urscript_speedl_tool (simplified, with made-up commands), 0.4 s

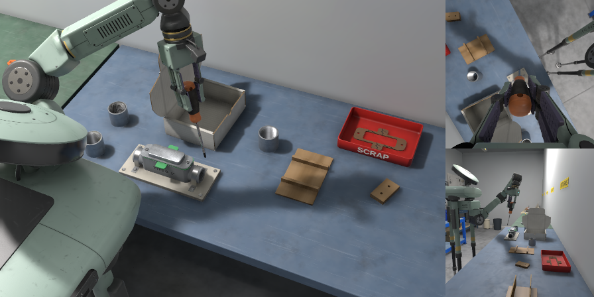R -116 953 1070, 12 97 -23, -80 -4 -60, 31. Base. Camera 1249, -3 72 69, 100 5 0

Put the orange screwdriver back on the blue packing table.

speedl(in_tool([0.197, -0.120, 0.086, 0.45, 0.49, -1.39]), a=5)
rq_move(255)
set_base([0.000, 0.000, 0.000])
